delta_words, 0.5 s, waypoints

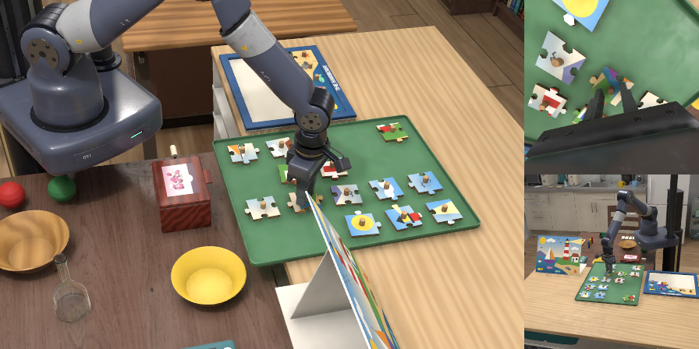R 126 982 1047, 0 100 0, -47 0 -88, 30. Base. Camera 1011, 2 66 75, 100 -3 0

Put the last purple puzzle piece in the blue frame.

R down 3 tipaway 0 close 30 B500500500
